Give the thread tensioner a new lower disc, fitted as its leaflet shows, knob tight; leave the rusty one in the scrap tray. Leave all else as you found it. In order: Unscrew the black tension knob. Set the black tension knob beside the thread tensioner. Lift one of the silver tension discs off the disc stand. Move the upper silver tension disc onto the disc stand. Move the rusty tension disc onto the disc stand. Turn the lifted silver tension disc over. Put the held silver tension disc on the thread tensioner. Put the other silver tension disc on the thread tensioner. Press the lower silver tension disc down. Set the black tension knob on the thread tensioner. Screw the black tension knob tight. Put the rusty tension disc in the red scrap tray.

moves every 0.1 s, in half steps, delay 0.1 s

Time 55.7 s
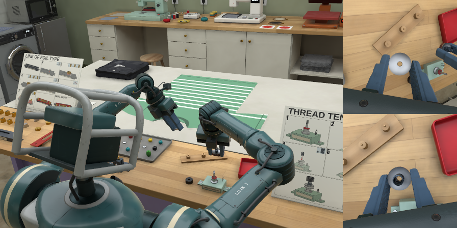C525 R530670524514592536593500464032e556626437 L496653543552586496560461430032e407643519

R514530564 L431454494468482491500
R510528550503502500500 L430454496468482491500
R507524535 L431454494469482490500
R505516519 L431454494469482490500
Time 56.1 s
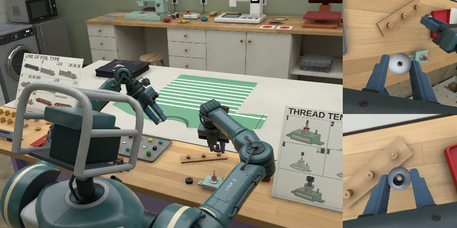C525 R533676539515592535592500460032e547631448 L480642542560578484565441452032e393644520

L433456496469482490500
R500500500 L433454496468480489500
L433454496468480489500
L432452497469482490500
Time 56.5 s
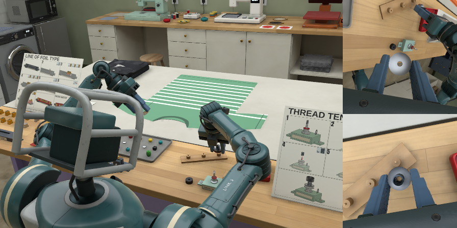C525 R533677540516592536592500460032e547632448 L465633541569568476564427477032e381645519

L434454497471484491500
L442462498474486491500
L454470498480488493500
L474484499488492495500
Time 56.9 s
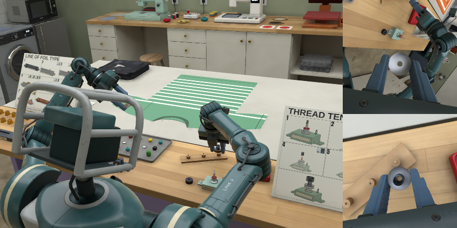C525 R533677540516592536592500460032e547632448 L454625540576559472561421497032e375645517

hold
L500500500
hold
R500502503
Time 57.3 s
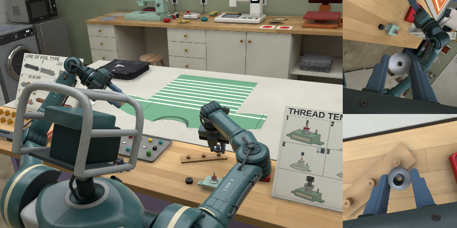C525 R533677540516592536592500460032e547632448 L450623540578556472559420503032e372645516

R504506517
R510512532
R509518533
R505524522
